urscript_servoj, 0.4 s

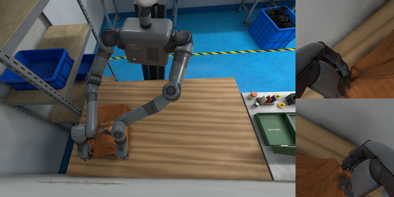R joints 42 31 -32 65 33 -65 30, 716 -267 52, -14 1 -99, 99 -8 -14, 9, tips 18 41 119, 25 66 123, 6 67 123, -14 67 121. L joints 71 12 -82 58 47 -66 82, 670 -64 52, -14 -2 -99, -98 -16 14, 1, tips 19 -44 117, 25 -59 122, 6 -65 122, -14 -66 121. Torso joints 641. Base. Camera 741 186 957, -46 -16 -87, -19 98 -8
servoj([0.7363, 0.5491, -0.5587, 1.1343, 0.5728, -1.1430, 0.5294]) # right
rq_move(231) # right
set_thumb([0.018, 0.041, 0.119]) # right
set_index([0.025, 0.066, 0.123]) # right
set_middle([0.006, 0.067, 0.123]) # right
set_ring([-0.014, 0.067, 0.121]) # right
servoj([1.2377, 0.2077, -1.4265, 1.0209, 0.8180, -1.1563, 1.4229]) # left
rq_move(253) # left
set_thumb([0.019, -0.044, 0.117]) # left
set_index([0.025, -0.059, 0.122]) # left
set_middle([0.006, -0.065, 0.122]) # left
set_ring([-0.014, -0.066, 0.121]) # left
set_torso([0.641])
set_base([0.000, 0.000, 0.0000])

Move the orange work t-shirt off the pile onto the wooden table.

servoj([0.7374, 0.5464, -0.5590, 1.1264, 0.5884, -1.1604, 0.5220]) # right
rq_move(244) # right
set_thumb([0.018, 0.042, 0.120]) # right
set_index([0.025, 0.059, 0.123]) # right
set_middle([0.006, 0.063, 0.123]) # right
set_ring([-0.014, 0.061, 0.121]) # right
servoj([1.2352, 0.2001, -1.4208, 1.0166, 0.8360, -1.1688, 1.4128]) # left
set_thumb([0.019, -0.048, 0.118]) # left
set_index([0.024, -0.052, 0.121]) # left
set_middle([0.006, -0.058, 0.123]) # left
set_ring([-0.014, -0.059, 0.121]) # left
set_base([0.000, 0.000, -0.0001])
